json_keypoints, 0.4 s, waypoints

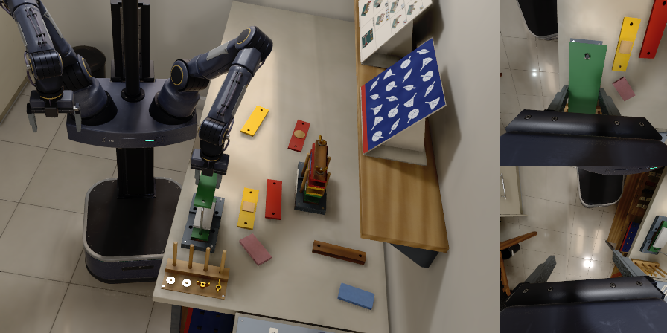R 391 -213 382, 0 0 -100, 0 100 0, 110. L 470 231 210, 0 0 -100, 27 96 0, 55. Base. Camera 1623 23 1535, -66 19 -72, 15 98 13
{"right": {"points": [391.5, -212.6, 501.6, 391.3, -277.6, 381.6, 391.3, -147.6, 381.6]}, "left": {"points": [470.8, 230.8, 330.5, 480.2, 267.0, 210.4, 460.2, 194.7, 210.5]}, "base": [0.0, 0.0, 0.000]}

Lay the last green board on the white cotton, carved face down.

{"left": {"points": [471.7, 231.3, 320.2, 479.1, 260.2, 200.1, 463.1, 202.3, 200.2]}}
